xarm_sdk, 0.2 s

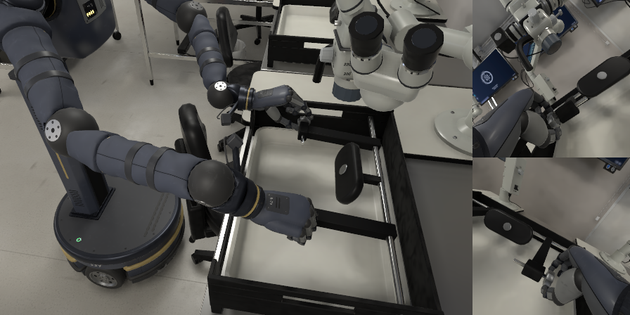R 716 -482 125, 24 23 -94, 97 0 25, 17, tips 14 24 124, 15 68 126, 6 43 74, -10 40 66, -22 39 60. L 711 -138 122, 76 0 -65, -65 0 -76, 19, tips 15 -24 125, 15 -71 126, 7 -44 74, -9 -40 66, -21 -39 59. Camera 675 -926 698, -13 73 -67, 99 17 0
right.set_servo_cartesian([716.3, -482.1, 125.2, 165.2, -12.6, 93.4])
right.set_gripper_position(152)
right.move_thumb(14.4, 23.6, 124.5)
right.move_index(15.1, 68.1, 125.7)
right.move_middle(6.2, 43.3, 73.8)
right.move_ring(-9.9, 40.3, 65.9)
right.move_little(-21.6, 39.0, 59.8)
left.set_servo_cartesian([711.1, -137.6, 122.2, -130.5, -0.1, -89.8])
left.set_gripper_position(165)
left.move_thumb(14.9, -23.9, 124.6)
left.move_index(14.6, -71.3, 125.6)
left.move_middle(6.7, -43.8, 73.6)
left.move_ring(-9.5, -39.9, 65.8)
left.move_little(-21.2, -38.9, 59.1)

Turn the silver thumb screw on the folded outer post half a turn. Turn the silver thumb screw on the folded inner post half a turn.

right.set_servo_cartesian([715.2, -481.8, 123.8, 159.3, -11.9, 94.6])
right.set_gripper_position(7)
right.move_thumb(17.0, 43.9, 118.9)
right.move_index(18.0, 47.7, 119.2)
right.move_middle(6.2, 43.3, 71.3)
right.move_ring(-9.9, 40.2, 63.4)
right.move_little(-20.6, 39.1, 57.8)
left.set_servo_cartesian([711.8, -136.5, 122.4, -136.5, -2.0, -91.5])
left.set_gripper_position(7)
left.move_thumb(16.5, -41.8, 119.5)
left.move_index(17.2, -50.9, 120.5)
left.move_middle(6.6, -43.8, 70.6)
left.move_ring(-9.5, -39.9, 62.8)
left.move_little(-20.7, -38.9, 56.6)
